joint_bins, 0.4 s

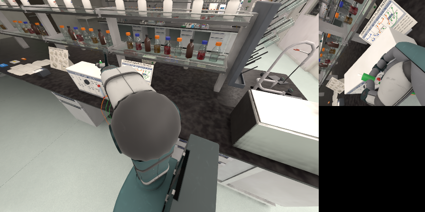R joints 35 -13 124 -4 120, 510 -292 1332, 100 -7 5, -3 -82 -56, 1, tips 18 35 106, 18 56 108, 7 45 63. Torso joints 642. Base. Head -66 46. Camera -27 99 1595, 29 -64 -72, -91 -41 0

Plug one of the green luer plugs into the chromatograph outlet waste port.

128 128 128 128 128 0 127 120 133 126 135 133 128 129 127 128 128 128 128 128 128
